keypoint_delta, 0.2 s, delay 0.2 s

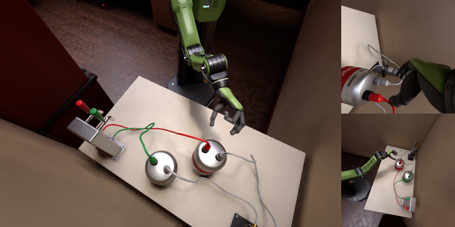R 176 529 203, -34 55 -76, 90 -6 -44, 60, tips 15 9 125, 24 84 126, 6 84 125, -10 40 66. Base. Camera 856, -2 90 44, 100 3 0

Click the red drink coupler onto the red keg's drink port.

R506491508501501498509496496t500500500i500499500m500500500r500500500 B500500500
